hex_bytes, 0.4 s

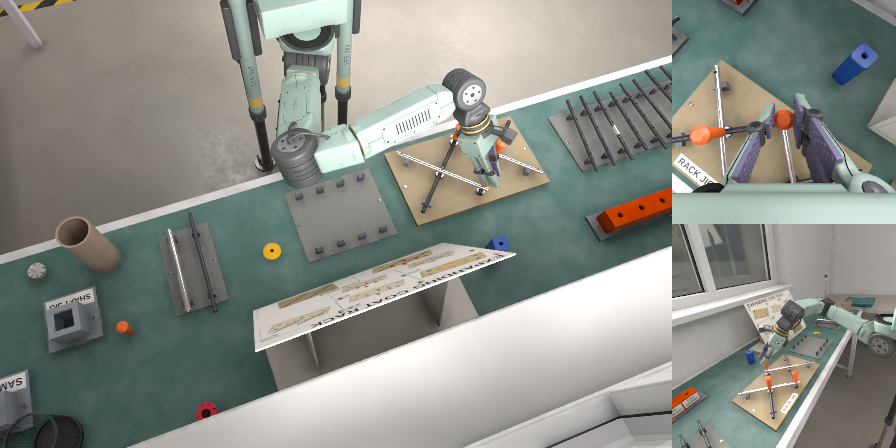R 384 989 577, 46 83 -33, -57 -1 -82, 23. Base. Camera 1094, 2 91 41, 100 -2 0

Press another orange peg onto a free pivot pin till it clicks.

7907FE8CA800800800FFF800800800
